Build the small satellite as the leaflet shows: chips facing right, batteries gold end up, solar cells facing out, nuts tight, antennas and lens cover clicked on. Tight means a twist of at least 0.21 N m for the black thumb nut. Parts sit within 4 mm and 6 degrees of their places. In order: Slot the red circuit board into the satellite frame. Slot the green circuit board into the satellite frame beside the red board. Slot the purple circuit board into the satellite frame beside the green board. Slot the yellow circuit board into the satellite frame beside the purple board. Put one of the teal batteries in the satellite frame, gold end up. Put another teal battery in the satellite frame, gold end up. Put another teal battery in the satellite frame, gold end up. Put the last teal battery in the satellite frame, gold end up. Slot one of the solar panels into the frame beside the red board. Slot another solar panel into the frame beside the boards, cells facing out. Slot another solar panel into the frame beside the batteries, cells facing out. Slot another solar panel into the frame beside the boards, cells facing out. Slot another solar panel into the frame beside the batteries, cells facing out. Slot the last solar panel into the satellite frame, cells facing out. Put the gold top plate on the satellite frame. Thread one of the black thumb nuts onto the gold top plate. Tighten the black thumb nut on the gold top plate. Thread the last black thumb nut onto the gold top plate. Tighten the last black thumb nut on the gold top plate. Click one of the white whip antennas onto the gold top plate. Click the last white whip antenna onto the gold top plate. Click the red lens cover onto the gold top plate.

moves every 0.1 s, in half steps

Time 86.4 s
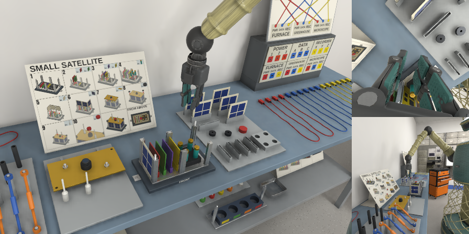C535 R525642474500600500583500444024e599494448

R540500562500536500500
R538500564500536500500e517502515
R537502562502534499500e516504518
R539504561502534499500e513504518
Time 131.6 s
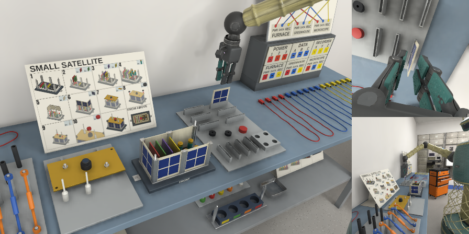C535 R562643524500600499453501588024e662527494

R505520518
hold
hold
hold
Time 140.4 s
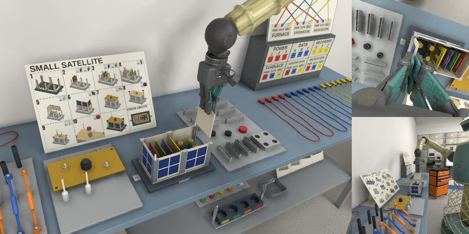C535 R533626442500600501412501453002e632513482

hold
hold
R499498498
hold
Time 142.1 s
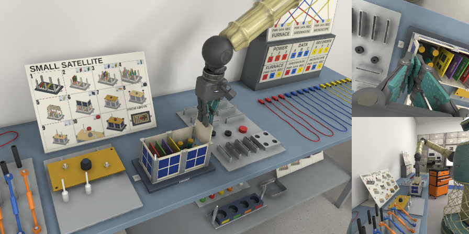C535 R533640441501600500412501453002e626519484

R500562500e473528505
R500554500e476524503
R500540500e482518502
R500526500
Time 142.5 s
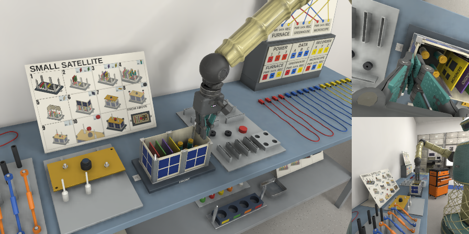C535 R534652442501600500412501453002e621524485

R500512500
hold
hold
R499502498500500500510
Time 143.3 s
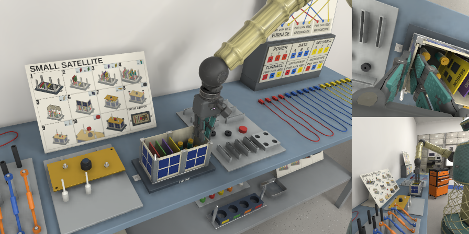C535 R533654441501600500412501453012e620525485

R497454499
R477440493
R447442484e477484482
R419458478e447498477
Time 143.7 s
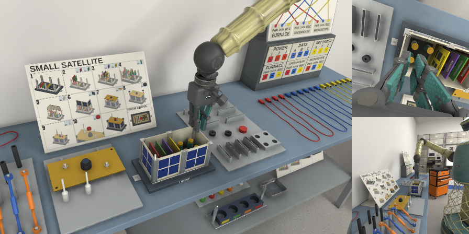C535 R525641439500600500412500453012e619520482

R404482476e426508469
R398496474500500500538e415516464
R399500472e414522462
R397500473e419524462
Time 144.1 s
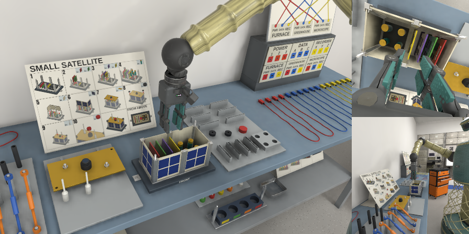C535 R503640434501600500412501453046e602523475

R397502473e420526460
R398502474e424528458
R398500474e426530455
R400502473e427534452
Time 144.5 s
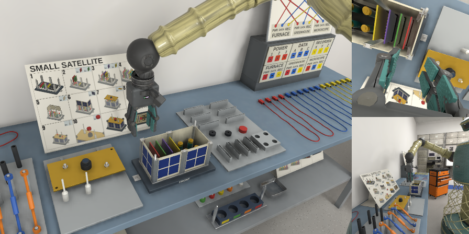C535 R481640428501600500412501453050e584530465

R397500473e428536451
R397502473e428538446
R398504474e430542442
R402512477e432550441
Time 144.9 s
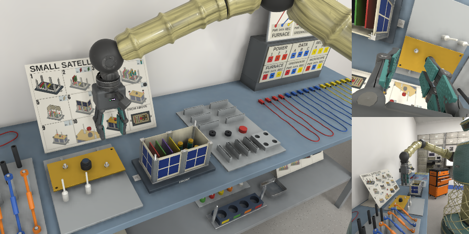C535 R458641423501600500412501453050e568539453

R408524478e434558440
R421544479502502503500e440562443
R437562483e451566453
R459570491
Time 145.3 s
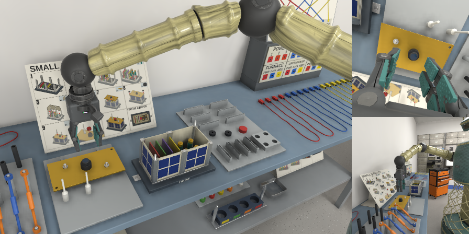C535 R442651418501600500412501453050e555553441

R479568497
R493550500
hold
R501502502
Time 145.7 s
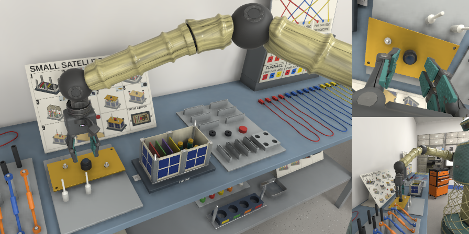C535 R440660418500600500412500453050e551560438

hold
hold
R500518500
R500536500
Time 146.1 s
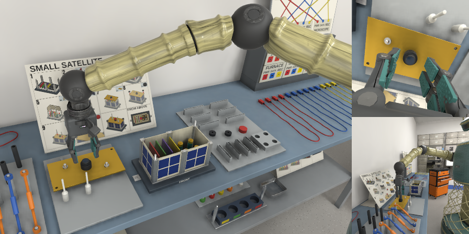C535 R441662418500600500412500453050e551561438

R500544500
R501540502
R503536501
R500528500500498500500
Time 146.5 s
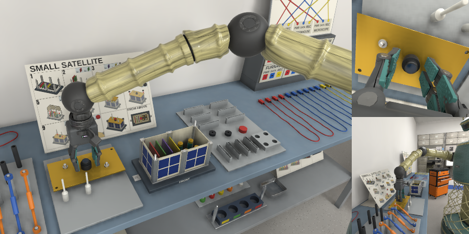C535 R441671419500600500412500453050e550566437

R499516498
hold
R502500499
R502500499498500501460e503506508
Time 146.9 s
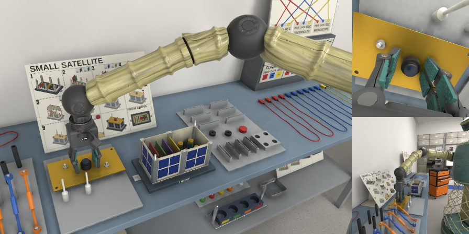C535 R441672418500600500412500453050e550567437

R500500500500500500460e504506507
R501500502500500500460
R500498500500500500468
R500496500
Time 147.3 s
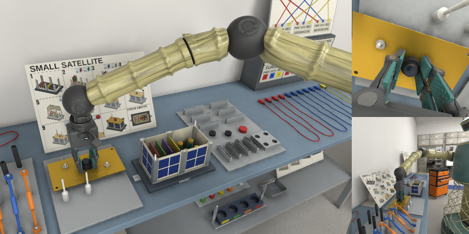C535 R441672418500600500412500453032e550568438

R500480500
R500458500
R499440498
R502432499
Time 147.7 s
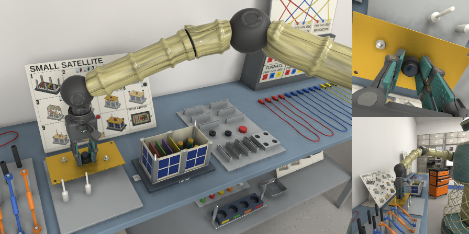C535 R441663418500600500412500453031e551563438

R500416500
R503404501e514450508
R510398501
R523404502
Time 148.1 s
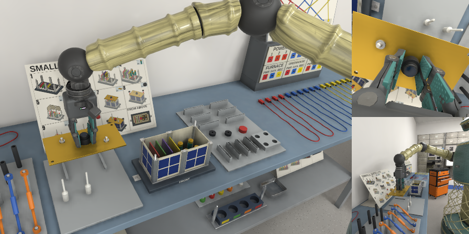C535 R442643419500600500412500453031e554552440

R551428506
R580454506
R596478510e566444563
R602490511
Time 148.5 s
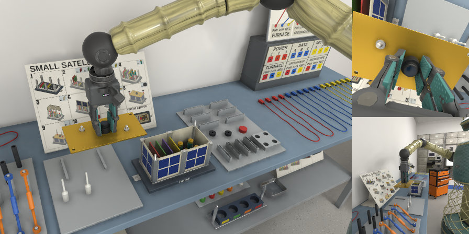C535 R460635420499600500412500453031e566537450

R601498509
R601498509
R602498508e568464547
R604498510e569468546
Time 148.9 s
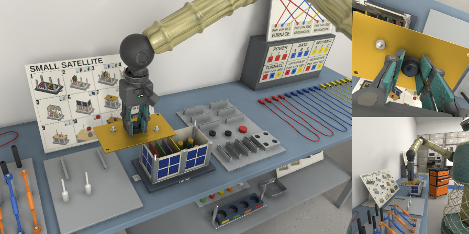C535 R482635422499600500412499453031e582527461

R602498511e568468540
R601498509e569468537
R600500508e566472534
R594504509e561478530
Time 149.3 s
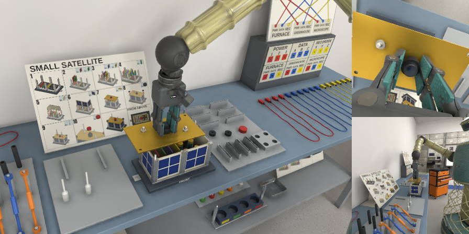C535 R504635424499600500412499453031e597520469

R572514509e543490523
R545522504e521500515
R522516500e507504507
hold
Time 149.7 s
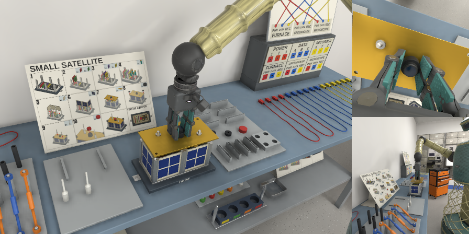C535 R512639425500600500412500453031e603519473

hold
hold
R498508515
R495518529
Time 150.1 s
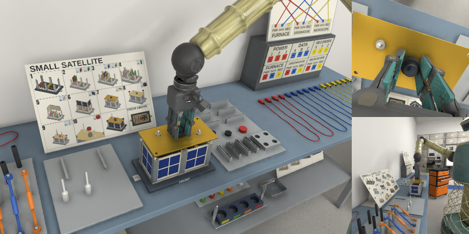C535 R512640427500600500412500453031e603519473

R496520524
R498514511
R499514503
R500516500
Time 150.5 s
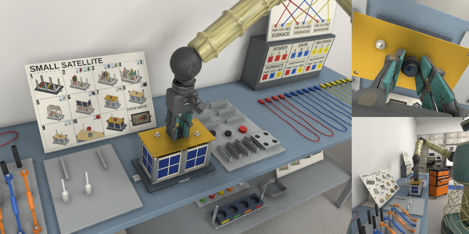C535 R511644430500600500412500453031e603522475

R500520500
R500518500
R501508497
hold
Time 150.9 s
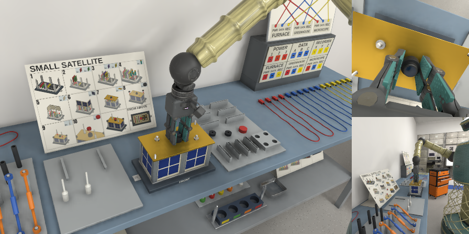C535 R511648430500600500412500453032e601523474

hold
R500498500
R500500500498500501510
hold
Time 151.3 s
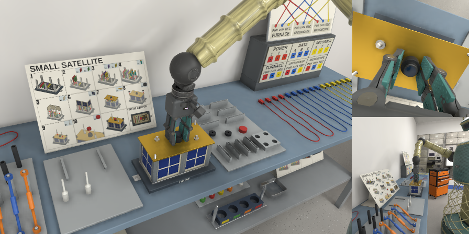C535 R511648430500600499412500453042e601524475

R500500500500500500500
hold
R501496497
R502472499e514492503
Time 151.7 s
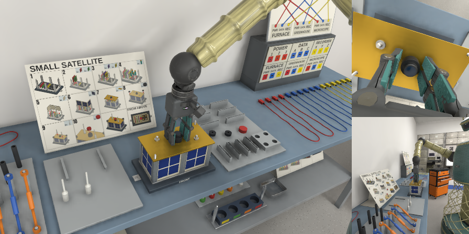C535 R512647430500600499412500453042e601523475

R505448504500502500500e527482504
R524446527500506500500e550476516
R545460552500510500500e567482526
R559480571500512500500e578488533
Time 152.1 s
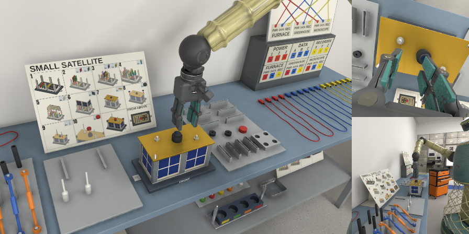C535 R518637438500600500409499458042e612519478

R565494580500514500500e582498536
R568498580502514499500e586502535
R569500579501514497500e584504532
R568502580501514497500e585506529
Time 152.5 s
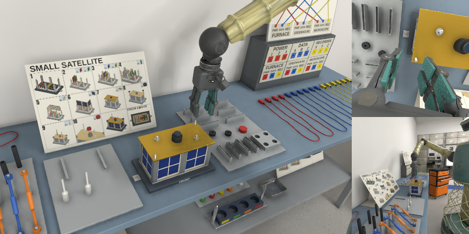C535 R533637456500600499405500468042e631519486

R566508579502514499500e581512527
R563524574502514499500e571518526
R555542564502512499500e553524523
R539560551502510499500
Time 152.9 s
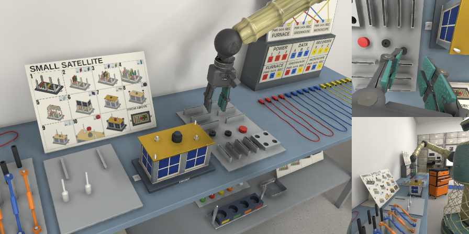C535 R547644471500600500403500477042e647524492

R526574533
R513582518500504500500
R506580506e474536512
R503566501e472532508
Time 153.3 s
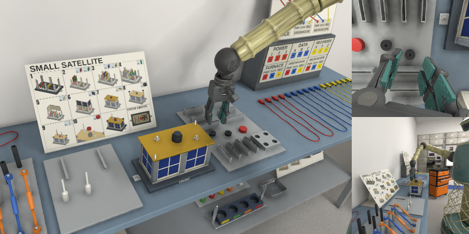C535 R550661475500600500402500480042e645531495

R502550499e477524505
R499526498e488512503
Re496504500
hold
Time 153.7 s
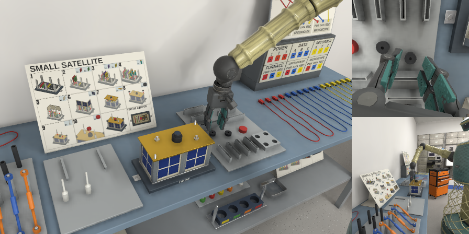C535 R550666475500600500402500480042e642534496

hold
hold
hold
R502520499
R501538497
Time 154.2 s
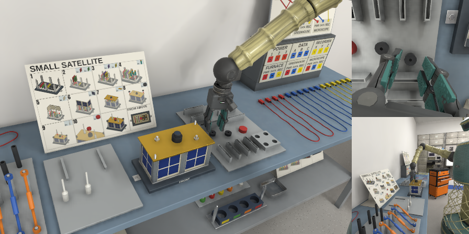C535 R550669474500600500402500480042e641535496

R499542498e479522504
R500536500502500499500e483520504
R502520499
hold
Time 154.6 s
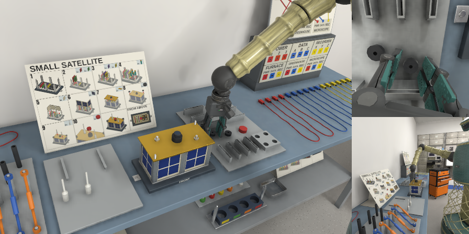C535 R550675474500600500402501480042e637538496

hold
R500498500500500500460
R500500500500500500460
R499500498500500500460
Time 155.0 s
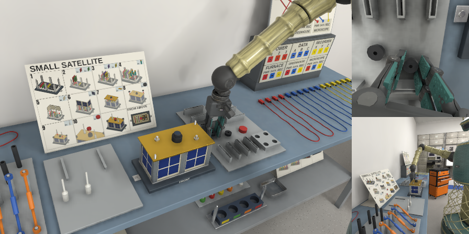C535 R550675474500600500402500480023e637538496

R499500498500500500472
R500494500
R502478499
R501458497
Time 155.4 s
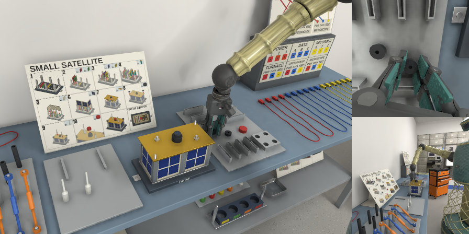C535 R550673474500600500402500480022e638537496

R499442498
R499428498e533472496
R500412500e542468495
R500400500e543460489
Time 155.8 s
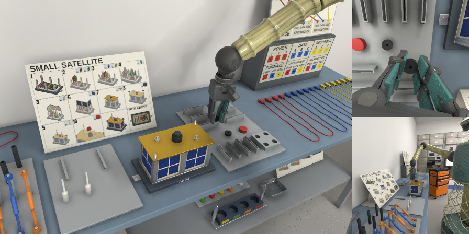C535 R550655474500600500402500480022e646530495

R499394498e541458486
R496394493499496498500e535460485
R485406481499486498500e516466485
R472424468502476499500e492472484
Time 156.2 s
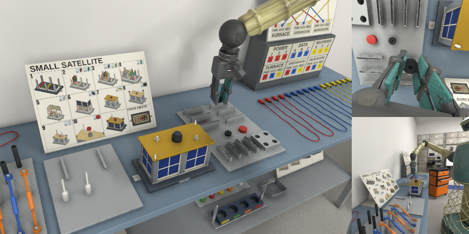C535 R548633472500600500404500473022e653522491

R462454455502468499500
R459480450499464498500
R461494449499462498500
R461498449498462501500
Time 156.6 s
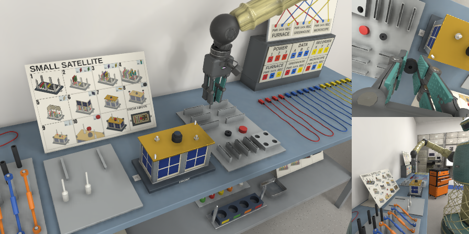C535 R539629461501600500415501447022e644518488

R461500449499464503500e454506494
R461500449500464500500e454508494
R461500449500464500500
R461500449498464501500
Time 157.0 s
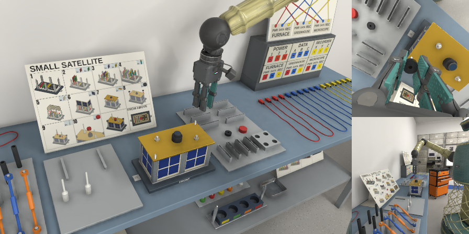C535 R531629451501600501430501428022e633519486

R461500449498462501500
R459500450500462500500
R459500450500464500500e452508488
R460498447499464503500e453514490
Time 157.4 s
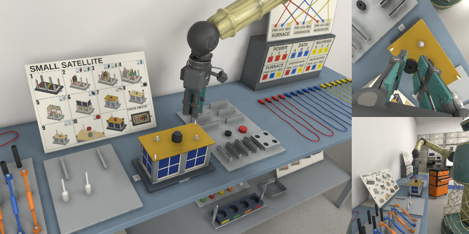C535 R521629439501600500457501410022e622520483

R461500449499464503500
R462500451500464500500
R461500449500464500500
R461500449500464500500
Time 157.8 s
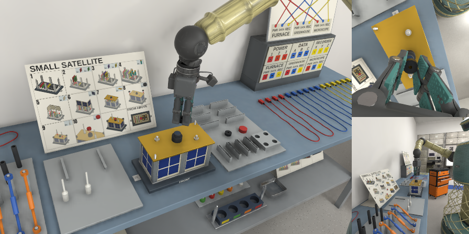C535 R512629428501600501483501401022e611522479

R462498451498462501500e454516484
R461500449498462501500e454520484
R459500450501464502500e454516480
R461502449500464500500
